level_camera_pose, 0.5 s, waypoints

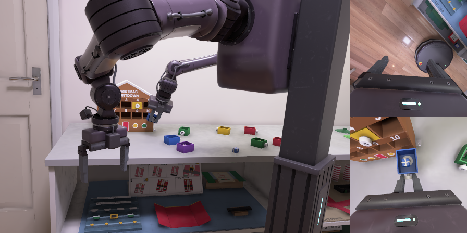R -88 283 1300, -31 87 39, 95 25 20, 20. L -171 300 686, 0 100 0, 68 0 73, 110. Base. Camera 372, 1 20 98, 100 -6 0
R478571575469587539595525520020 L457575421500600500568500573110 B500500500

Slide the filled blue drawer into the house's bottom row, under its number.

R474571574469587539595524520013
